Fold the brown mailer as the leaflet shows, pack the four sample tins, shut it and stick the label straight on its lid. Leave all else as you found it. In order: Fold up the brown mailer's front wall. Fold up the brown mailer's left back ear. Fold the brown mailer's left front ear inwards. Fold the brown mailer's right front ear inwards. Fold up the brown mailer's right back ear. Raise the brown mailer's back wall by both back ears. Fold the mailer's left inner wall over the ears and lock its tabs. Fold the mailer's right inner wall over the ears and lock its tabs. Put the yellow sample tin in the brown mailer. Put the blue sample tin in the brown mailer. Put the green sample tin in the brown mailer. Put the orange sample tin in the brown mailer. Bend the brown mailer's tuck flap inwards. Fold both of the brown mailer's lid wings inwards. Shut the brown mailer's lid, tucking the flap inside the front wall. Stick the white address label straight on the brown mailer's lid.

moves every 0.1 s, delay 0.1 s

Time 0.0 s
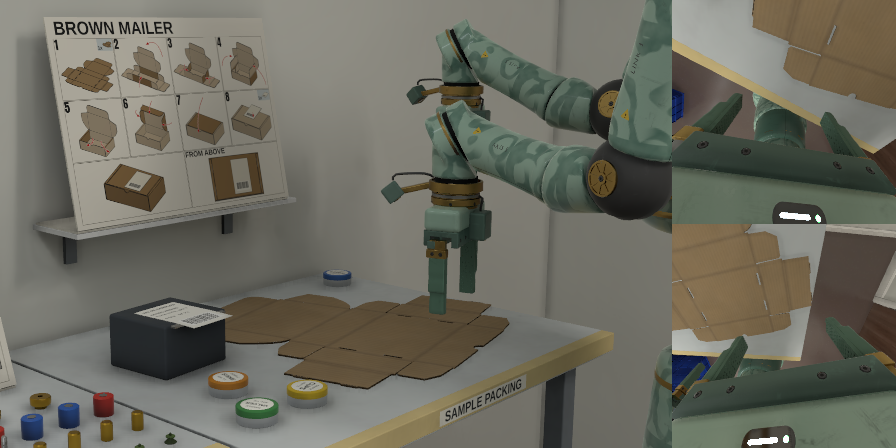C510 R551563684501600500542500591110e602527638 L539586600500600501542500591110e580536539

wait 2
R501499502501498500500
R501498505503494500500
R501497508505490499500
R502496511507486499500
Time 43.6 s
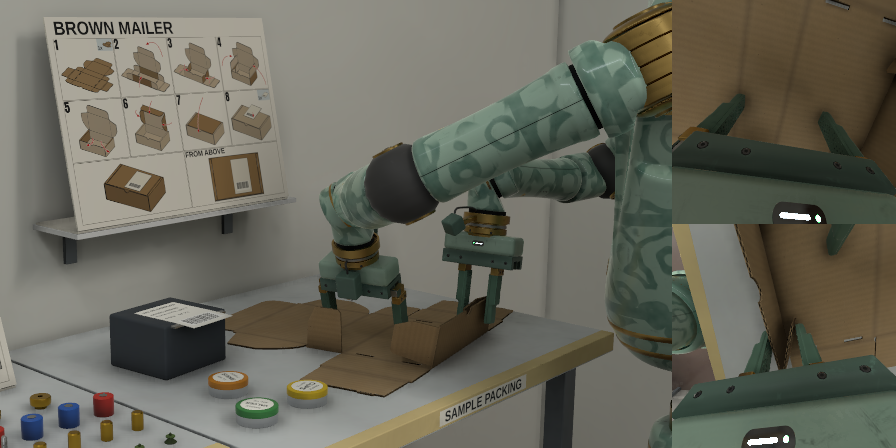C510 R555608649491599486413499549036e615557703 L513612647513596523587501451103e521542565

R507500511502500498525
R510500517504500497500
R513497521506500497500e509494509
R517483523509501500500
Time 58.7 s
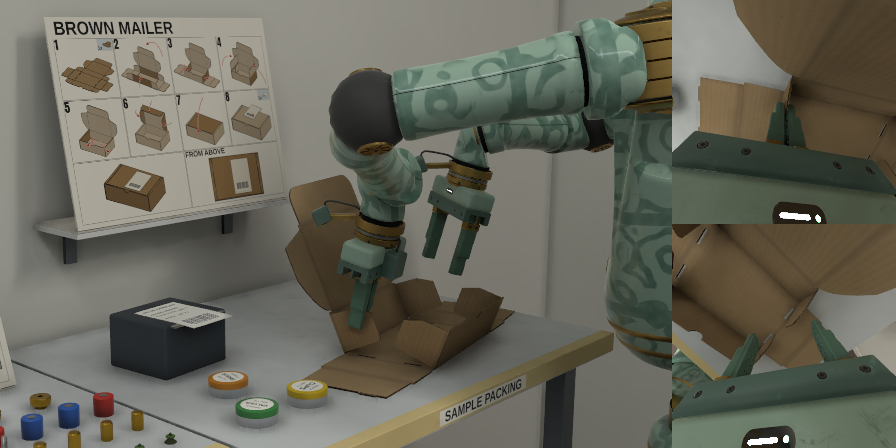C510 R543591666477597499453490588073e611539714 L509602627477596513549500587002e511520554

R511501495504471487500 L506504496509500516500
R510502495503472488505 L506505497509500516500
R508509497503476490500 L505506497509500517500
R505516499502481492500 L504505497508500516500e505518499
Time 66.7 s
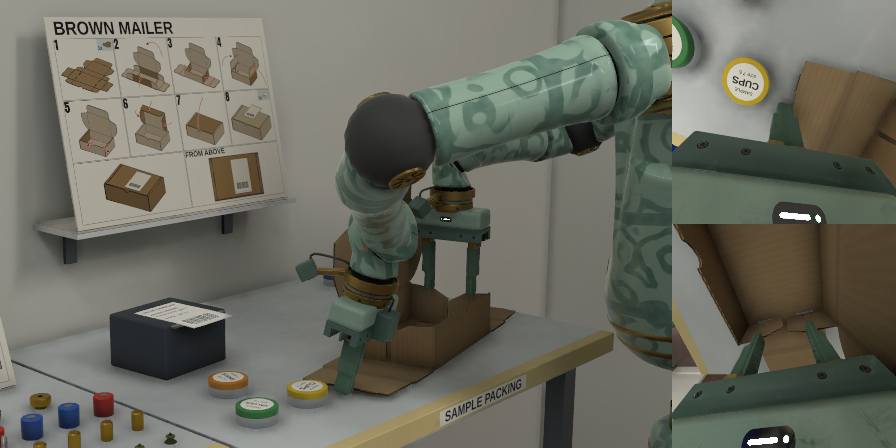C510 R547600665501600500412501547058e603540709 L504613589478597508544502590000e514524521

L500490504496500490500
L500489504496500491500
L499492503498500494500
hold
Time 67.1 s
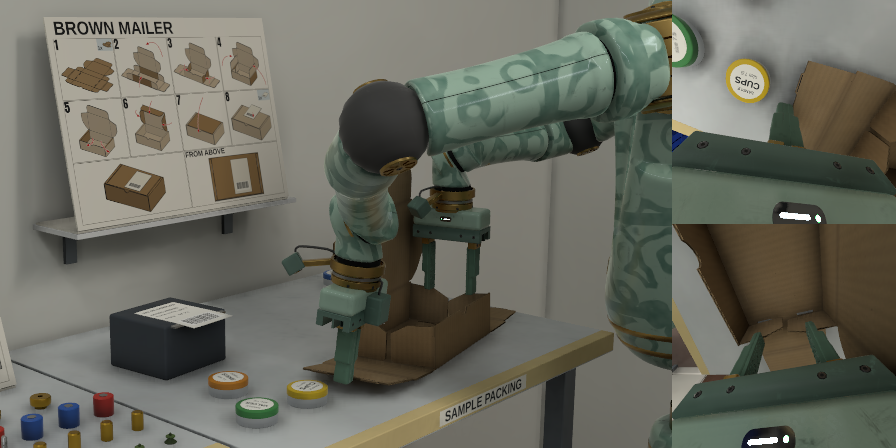C510 R547600665501600500412501548059e603540709 L504609589490599503544502590000e513521524

hold
L500497504511502494500
L501494506522504487500
L503491507527505485500
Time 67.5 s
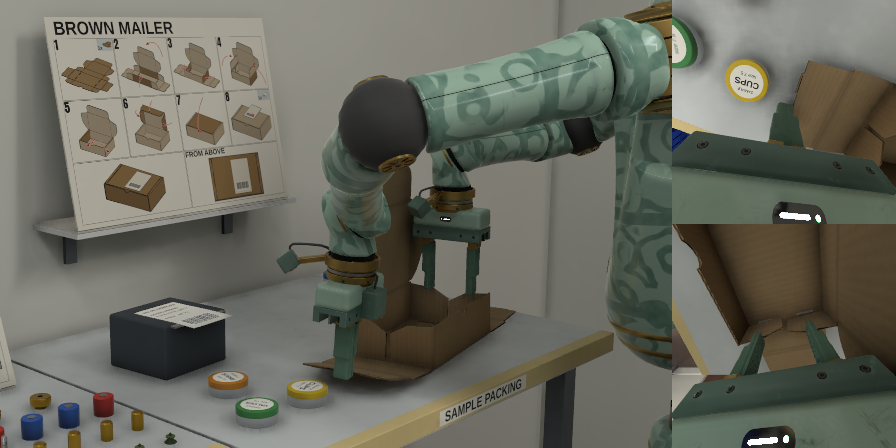C510 R547600665501600500412501548058e603540709 L504608590495600507545496589000e513521521

L504489509526506486500
L505487511523504488500
L505485513519502490500
L507484515514501493500
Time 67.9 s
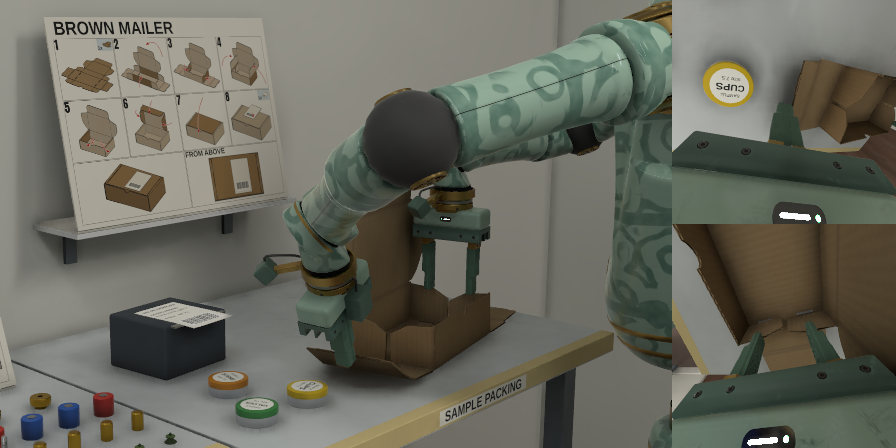C510 R547600665501600500412501548058e603540709 L505604593517589542546455577000e519523509

L508484517510500495510
L511483520505498497507
L513483522501495499514
L513485522497494505500
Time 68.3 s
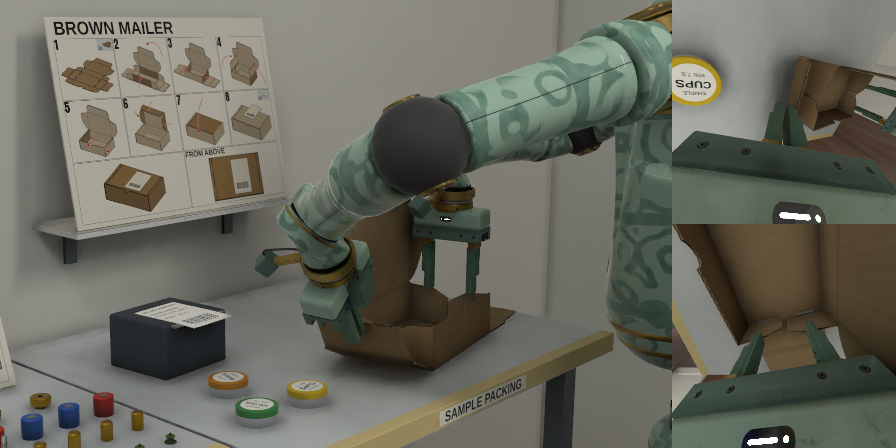C510 R546600665501600500412500548059e603540709 L508596599523580556541440569003e520524507

L511488521494495510534
L511491520494494514500
L511493521496494515516e490493519
R500509500 L511497522499494514500e492502520
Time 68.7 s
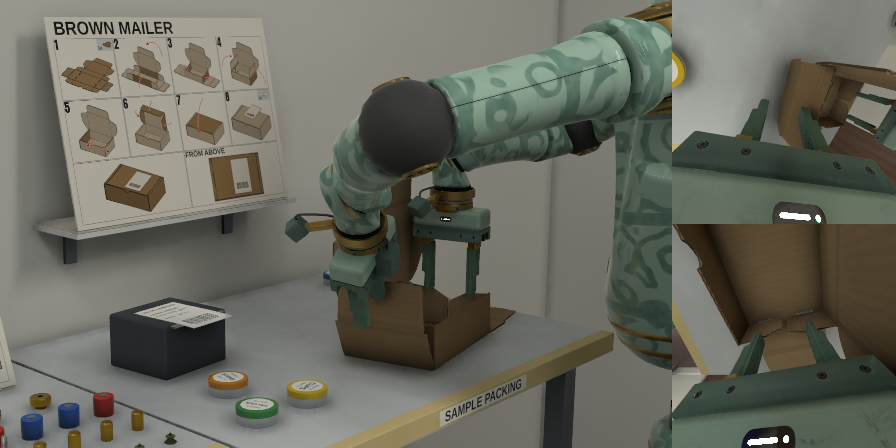C510 R547600665501600500412501548058e603540709 L514591608507585552542450576042e517520512

L511501522501494512500
L511507520503495509500
L510510518505496508500
L508515515505496507500
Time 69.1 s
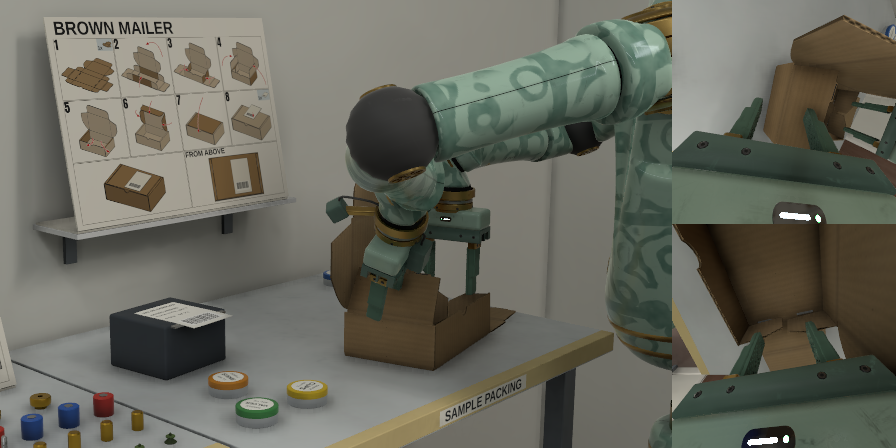C510 R546600665501600500412500548059e603540709 L518591617488584552544457579058e515524520

L507518512504496507493
L502519508500497510500
L498519505494497513489
L494518503487497519500
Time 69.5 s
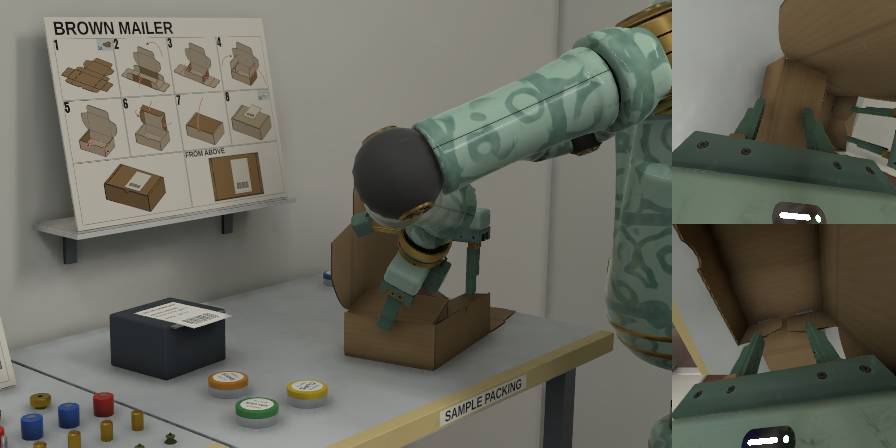C510 R546600665501600500412500548059e603540709 L521597622475579556544458579051e517534524

L492517502482497524490e502519542
L488520504484497524500e506520542
L485521504488498522496
L488516502493499514500
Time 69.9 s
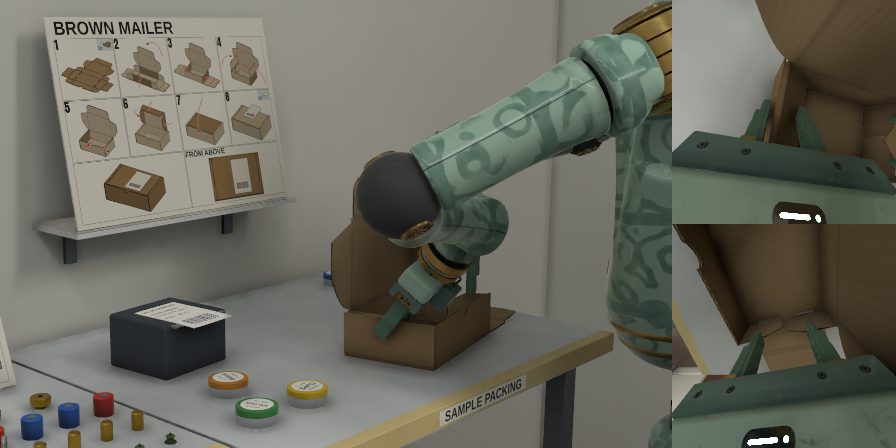C510 R546600665501600500412501548059e603540709 L519603624449576540549488586036e518542539

L492507501497499506492
L495502500499500502500
L495500500500500502490
L495499500500500502490
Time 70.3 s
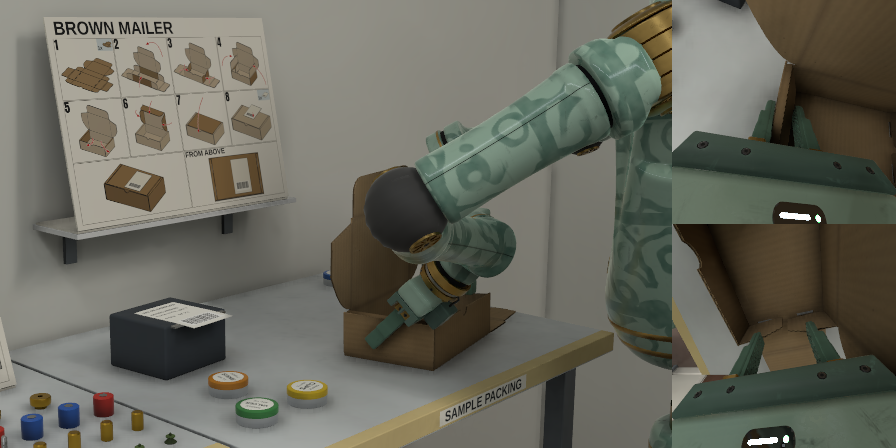C510 R546600665501600500412501548059e603540709 L515607625439571535549499587025e520546543

L497499502500500501491
L498499501500499501492
L500500502500499500495
L500500502500499500495
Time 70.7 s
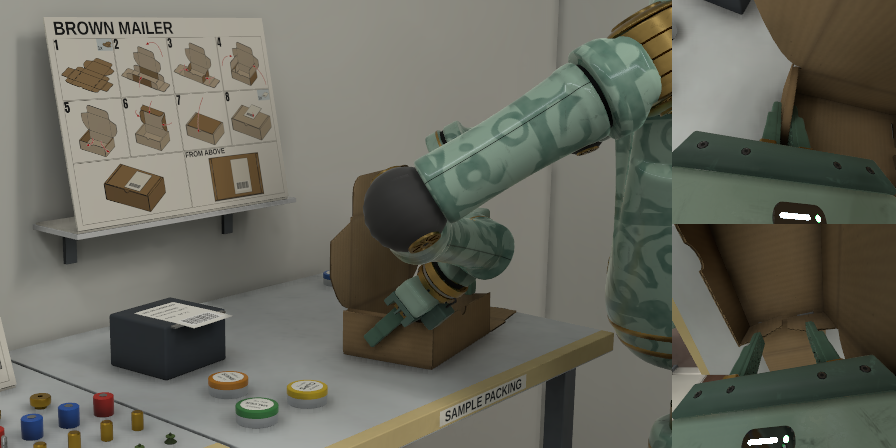C510 R546600665501600500412501548059e603540709 L514607625437569536549500587009e520546543

L500500502500500500495
hold
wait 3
R501510500500500501507 L500503501500499500508
R501511500 L500506501
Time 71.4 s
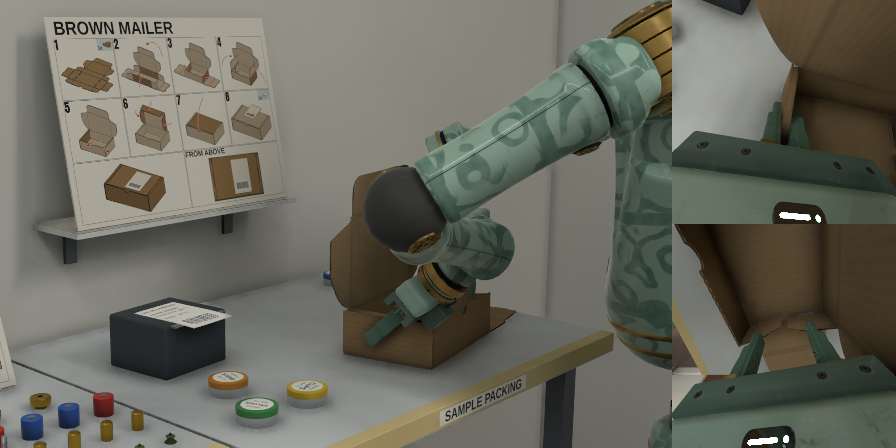C510 R546600665501600500412501548059e603540709 L514606625437569536549500587009e520546543

R501513501 L500509501
L500512500499499499508
L499512500
hold
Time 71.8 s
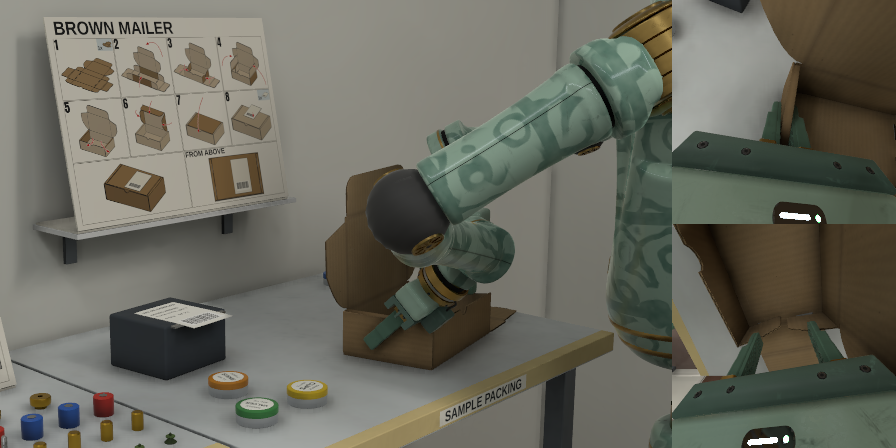C510 R546600665499600500412500548063e603540709 L514608625437569535549499587010e520546543

L499509501
L499510501
L499509501500500502510
R502512500 L499506501501500502503
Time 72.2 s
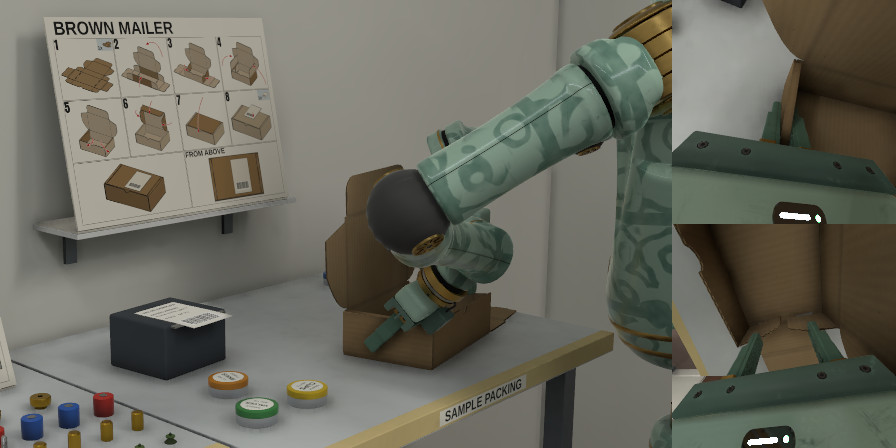C510 R546600665499600500412499548063e603540709 L514609625438571535549500587010e520546543

L498504500501499502497
hold
hold
L498505501500500502497
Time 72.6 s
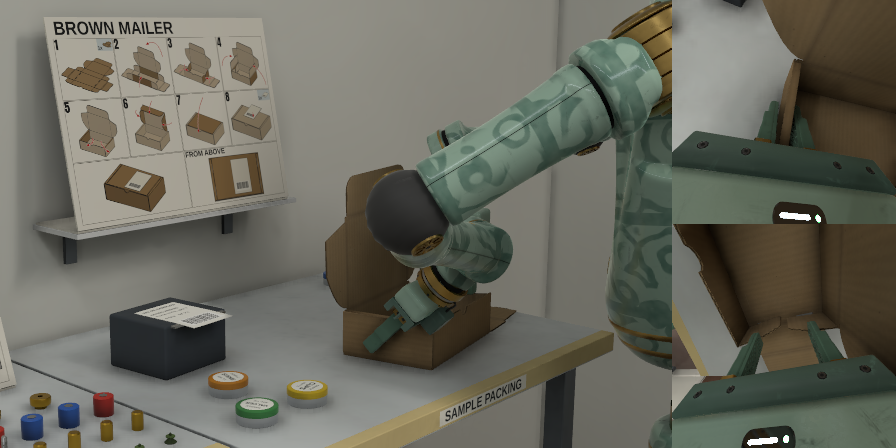C510 R546600665499600500412499548063e603540709 L514609625438571535549499587017e520547543

hold
hold
hold
R509491502500504499497 L499506500
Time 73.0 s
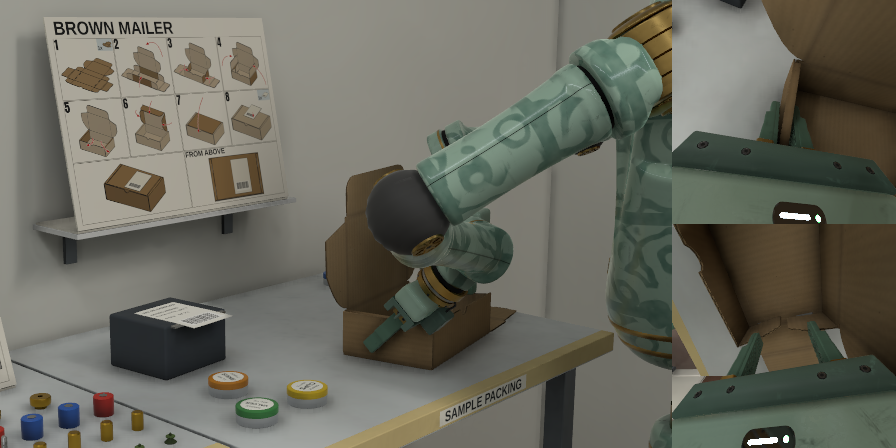C510 R546600665499600500412499548064e603540709 L514609625438570535549500587014e520547543

R518474506500509499479 L499508500
R522474517500519501500 L499509500
R525489527500528500488 L498510500501499502500
R522499531500533499500 L498511500
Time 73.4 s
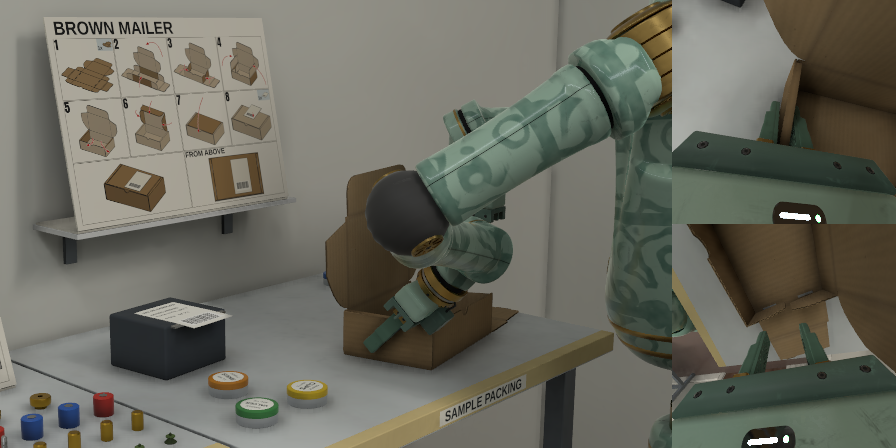C510 R554592669499600500423499564031e608534715 L514609625439571535549500587014e520547543

R516501529500533499491 L498512500
R511501525500533500500
R508501521500533500493
R505502519500532499500 L498511500
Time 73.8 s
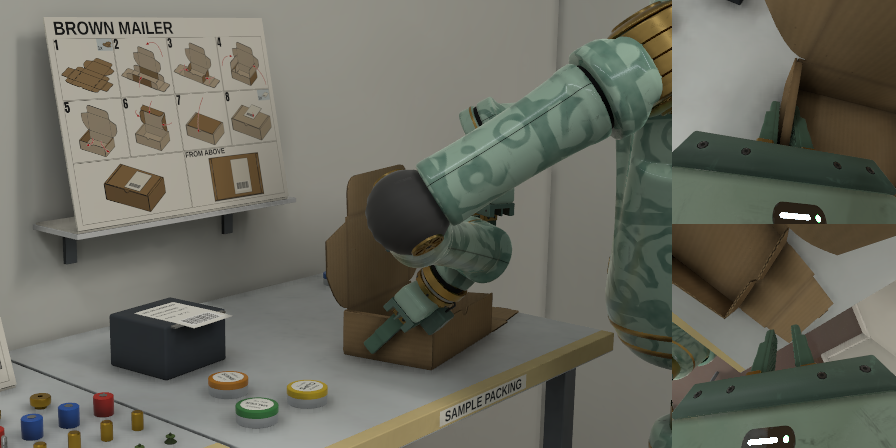C510 R560592681500600501463499593015e619531721 L514609625439571535549499587014e520547543

R503502518500532499495
R503501518500533500500
R504502517500533500491
R504505519500532500500
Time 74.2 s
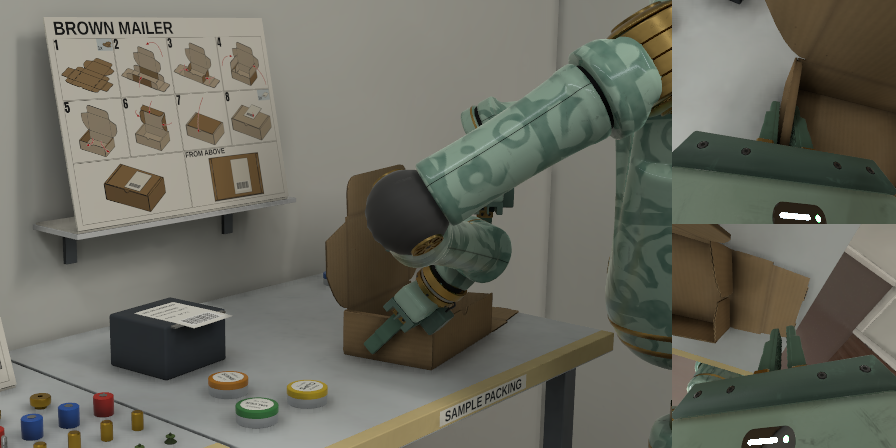C510 R562593688501600501511499599000e624528723 L515609625440572535549499587014e520546543

R504512521500530500500
R506528521500520500500
R508542520500510500500
R506545513
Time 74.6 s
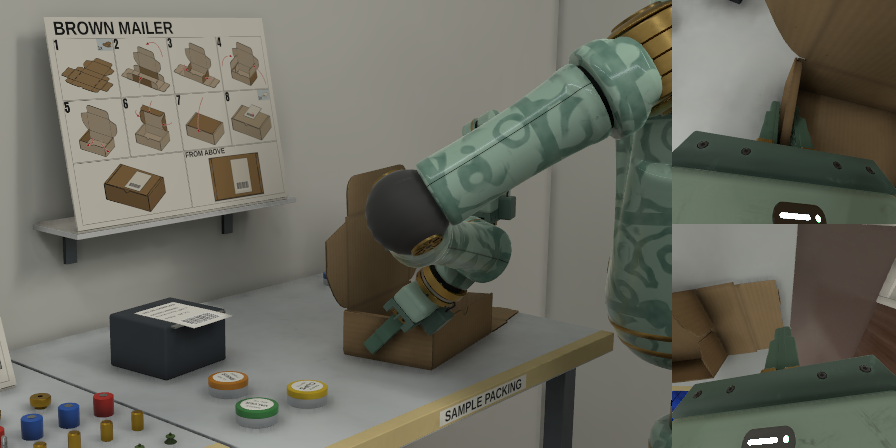C510 R565601697501600501546499589000e628529724 L515609625440572535549499587014e520546543

R502538505
R499522501
R499508500
hold
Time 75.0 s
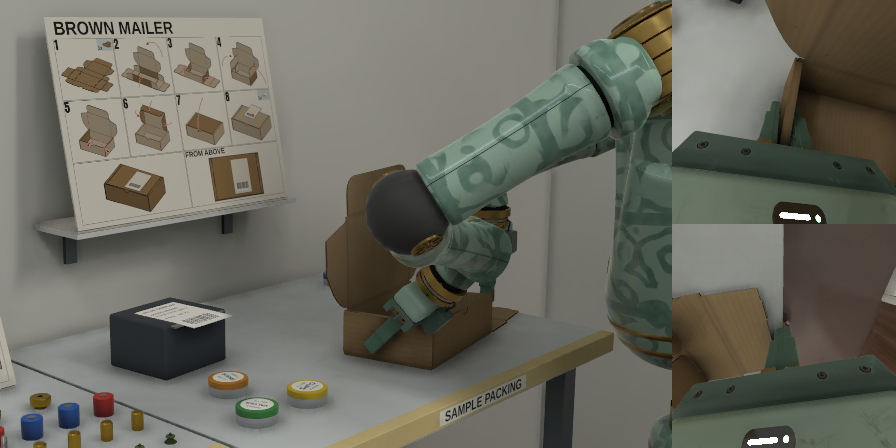C510 R566614699501600501547499588000e630535722 L515609625440572535549499587014e520546543

hold
hold
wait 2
R498501501
hold
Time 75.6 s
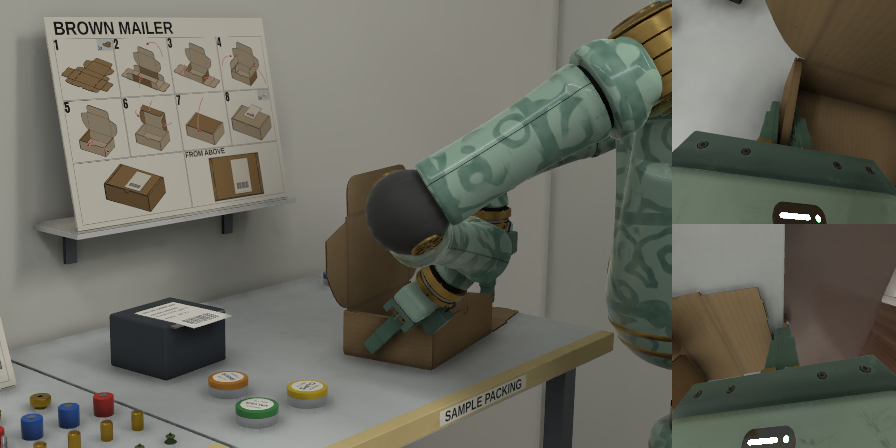C510 R566614699501600501547499588000e630535722 L515609625440572535549499587014e520546543

hold
R499500500
hold
R499501500
R499504500
R499506500
R499507499501499500500
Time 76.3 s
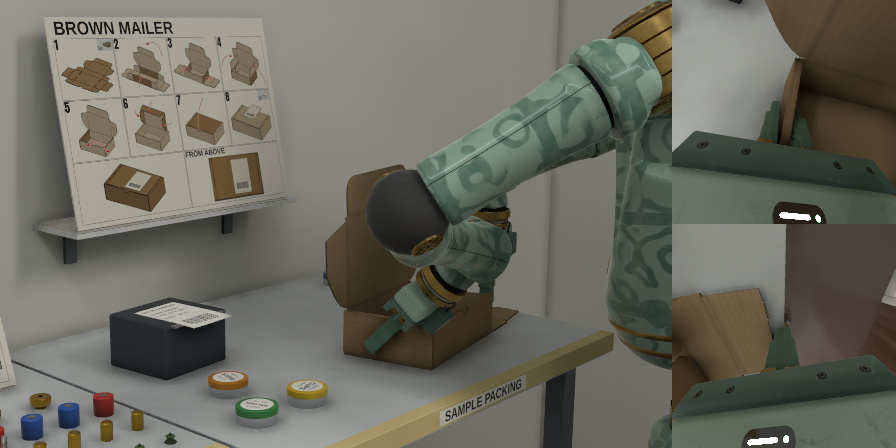C510 R566615699501600501547499588000e630536722 L515609625440572535549499587014e520546543

R499500500500500500500
hold
hold
R500501501
